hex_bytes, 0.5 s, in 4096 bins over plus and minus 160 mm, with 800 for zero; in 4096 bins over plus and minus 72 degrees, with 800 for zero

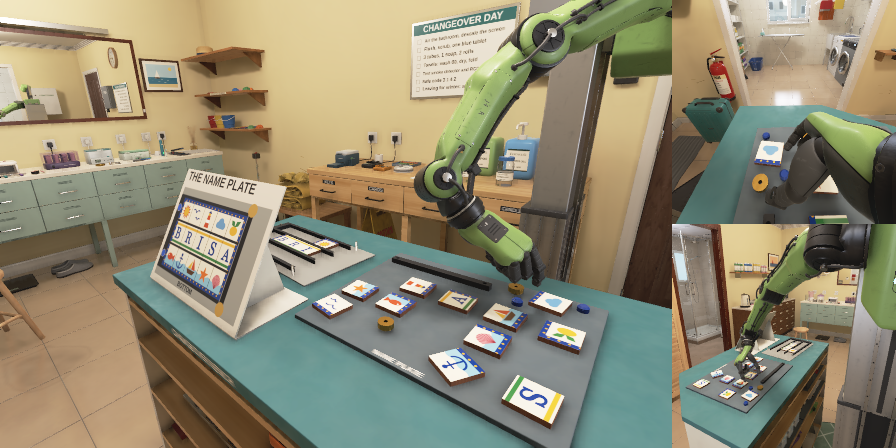R 315 292 577, 41 84 35, 53 9 -84, 42, tips 15 8 125, 15 86 125, 6 44 74, -10 40 66. Base. Camera 367, -1 32 95, 100 3 0

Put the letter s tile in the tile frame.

8058038008008008008F68008008008008008008008008008008008008FC800801
